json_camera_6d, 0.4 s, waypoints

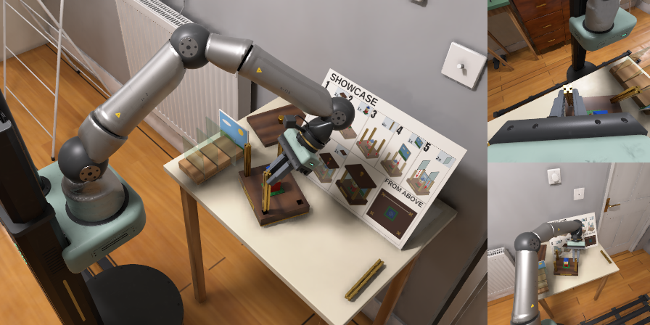R 65 36 1184, -67 66 35, -34 -68 65, 14. Camera 1850, 1 -69 -72
{"arm": {"position": [0.065, 0.036, 1.184], "rotation": [-0.666, -0.315, -0.677, -0.336, -0.683, 0.648], "gripper": 0.014}}

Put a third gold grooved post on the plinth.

{"arm": {"position": [0.065, 0.039, 1.188], "rotation": [-0.667, -0.312, -0.677, -0.337, -0.684, 0.648], "gripper": 0.000}}
